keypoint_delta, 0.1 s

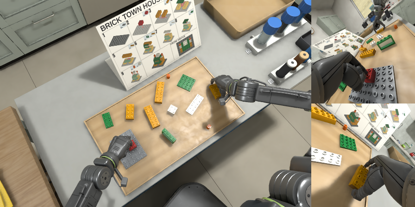R 268 861 411, 0 100 1, -38 -1 93, 46, tips 13 -1 103, 13 80 105, 5 37 62, -9 34 55, -18 33 50. L -91 842 171, 20 94 26, -37 32 -87, 0, tips 17 -37 68, 15 -41 105, 5 -37 62, -8 -34 55, -19 -32 50. Base. Camera 1733, 1 93 38, 100 -1 0

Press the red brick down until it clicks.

R499503501498499505503499494t500505494i500495494m500500500r500500500l500500499 L500491503499500498499501498t500500500i500503499m500500500r500500500l500500500 B500500500
